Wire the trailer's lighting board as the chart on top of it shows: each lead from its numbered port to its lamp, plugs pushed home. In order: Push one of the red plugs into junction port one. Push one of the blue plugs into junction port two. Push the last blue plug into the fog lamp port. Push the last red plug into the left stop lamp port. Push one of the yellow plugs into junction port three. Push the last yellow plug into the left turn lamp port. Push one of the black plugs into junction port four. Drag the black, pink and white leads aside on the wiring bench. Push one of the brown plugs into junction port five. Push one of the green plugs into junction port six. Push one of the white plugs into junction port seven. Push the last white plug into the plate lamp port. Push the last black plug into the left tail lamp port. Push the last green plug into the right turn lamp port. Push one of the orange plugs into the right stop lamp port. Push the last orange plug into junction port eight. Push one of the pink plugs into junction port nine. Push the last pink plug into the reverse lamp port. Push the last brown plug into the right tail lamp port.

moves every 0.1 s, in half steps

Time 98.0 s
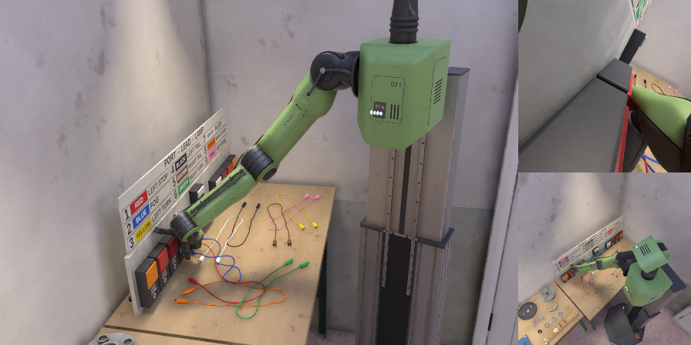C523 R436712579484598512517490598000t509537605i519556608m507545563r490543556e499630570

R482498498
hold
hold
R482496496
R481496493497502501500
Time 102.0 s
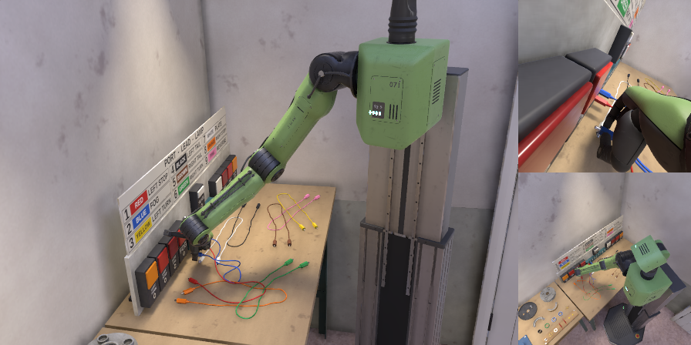C523 R444712578485598516517487598001t515535606i518557608m507545562r490543556e504633575

R500500500
R500500500499500502500
R494502501499506506500t500509495
R486502503497512512500
R482502503498514515500
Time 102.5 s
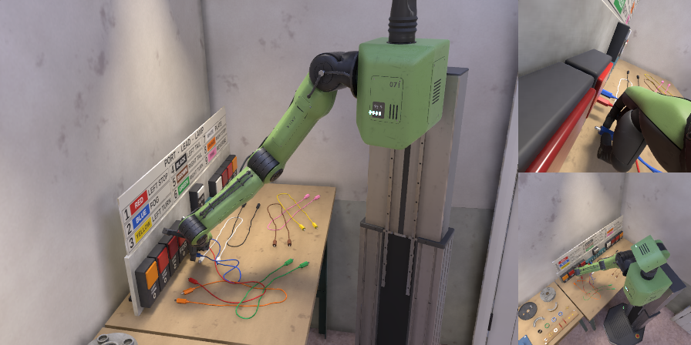C523 R442713578479597515524490597001t515535606i518557608m507545563r490543556e504633574

R483502504497512512500
R485502502497508508500
R486500503
R489498503499500502500
R490498501
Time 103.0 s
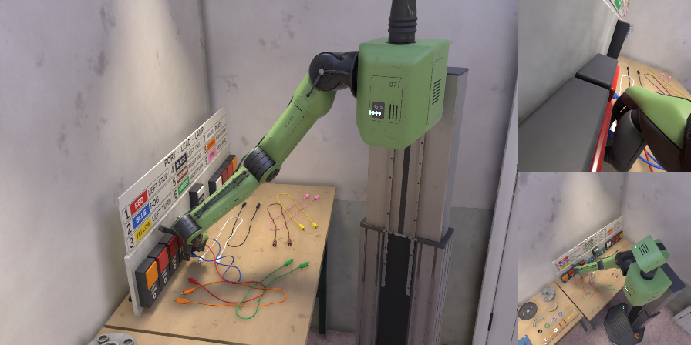C523 R438713579475596515529493595001t515535606i518557608m507545563r490543556e501631571

R493500500
R494500501
R493496500t500510494i502488492
R491494499t500512493i503486491
R492492497t501514492i501486490
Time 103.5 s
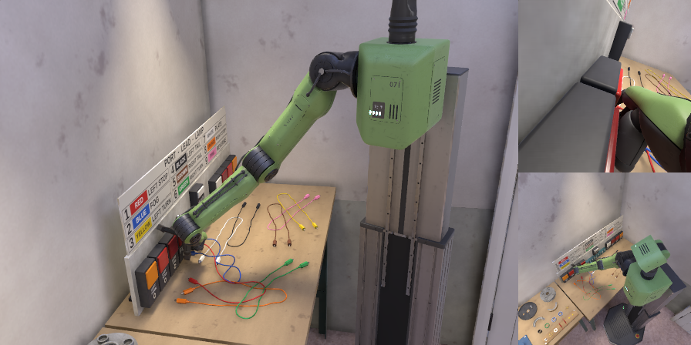C523 R437713579475596514529493595000t509536605i522555608m507545563r490543556e500631571

R492492495t504515491i497488492
R492496497t507514492i501485490
R491498499t507510495i501488492
R490498501t507512494i501486491
R489498503499500502500t509514492i503484488
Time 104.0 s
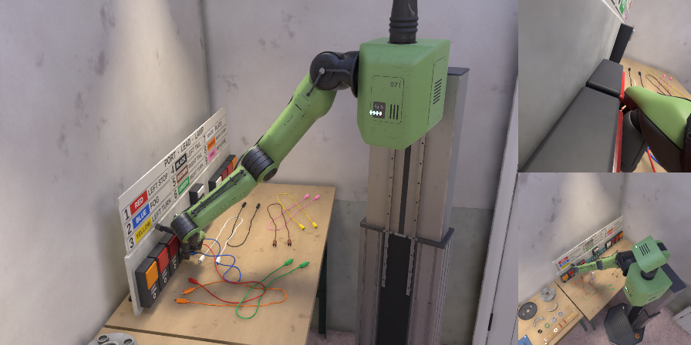C523 R436712579475596514529493596000t507537605i520556608m507545563r490543556e499630570

Rt509516491i503482487
R491498499t510518489i503481485
Ri504481485
hold
Rt512517489
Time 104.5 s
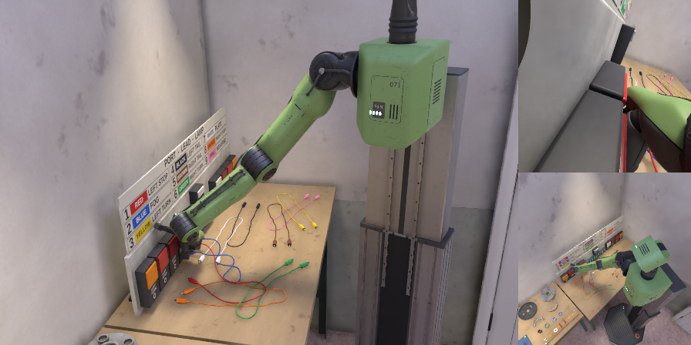C523 R435712579474596514529494596000t504537604i519554608m507545563r490543556e499630570

hold
hold
R494500501
R492498502
R489498503t513518489i503483487
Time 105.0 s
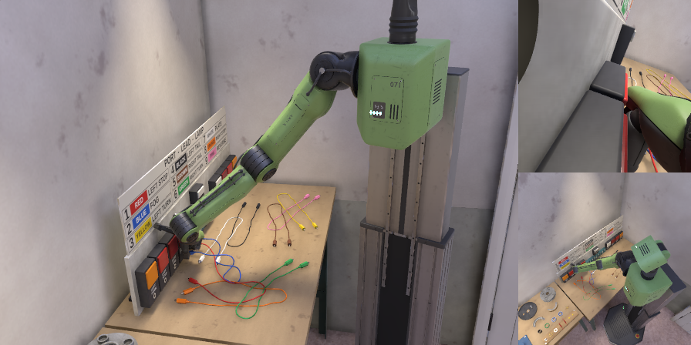C523 R435712579475596514529494596000t504537605i519554608m507545563r490543556e499630570

R486498503
R483498504
R482496503t514518488
hold
hold
R480498506497500501500
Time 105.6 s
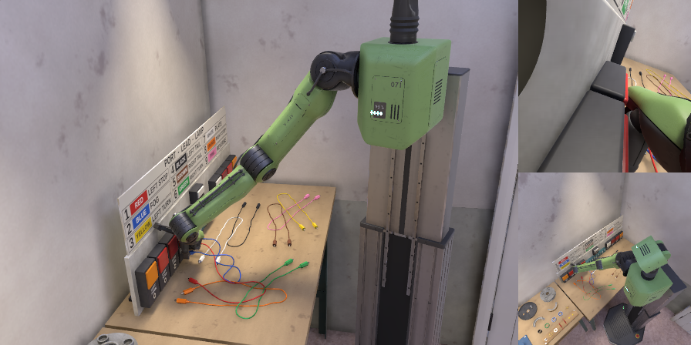C523 R435711579475596514529494596000t504537605i519554608m507545563r490543556e498630569

R479500508
R477500507
R476500508
hold
hold
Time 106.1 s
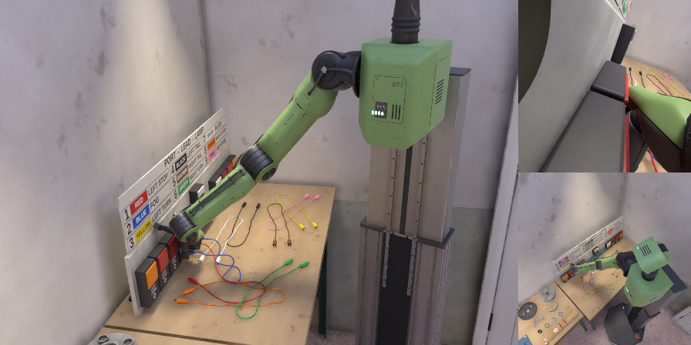C523 R435712579475596514529494595000t504537605i519554607m507545563r490543556e498629568

R482502505
R487504506
R481502507
R476500511
R474500512
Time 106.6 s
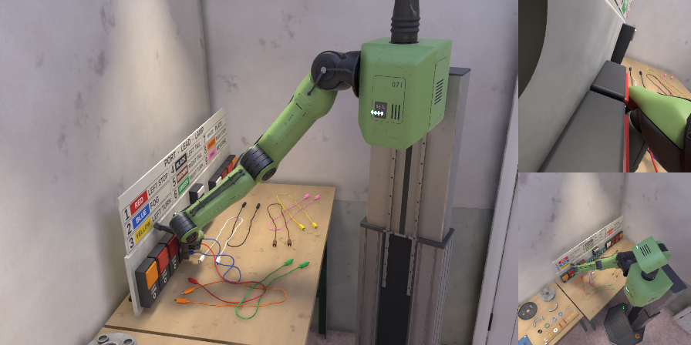C523 R435712579475596514529494595000t504537605i520554607m507545563r490543556e498629569

hold
R474500507
R473500505
R473498505
R472496506
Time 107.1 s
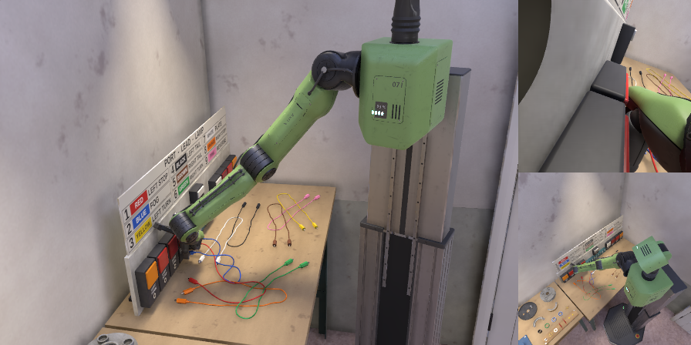C523 R435712579475596513529494595000t504537605i519554607m507545563r490543556e498629568

R473494509
R474494512500500500500
R474494515
R475496517
R475498517
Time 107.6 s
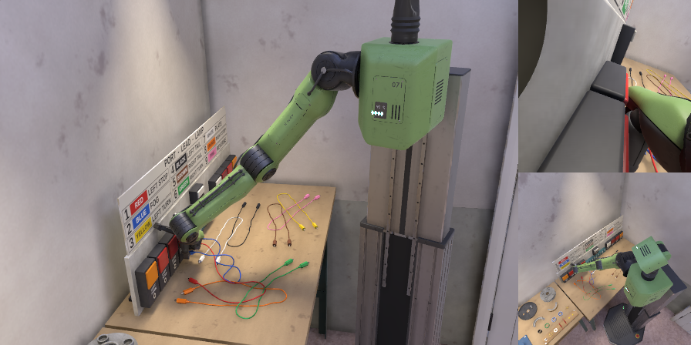C523 R435712579475596514529494596000t504537605i519554607m507545563r490543556e498629569

R475500517
R475504517
R475506517497500501500
R474508515
R474508512497500501500
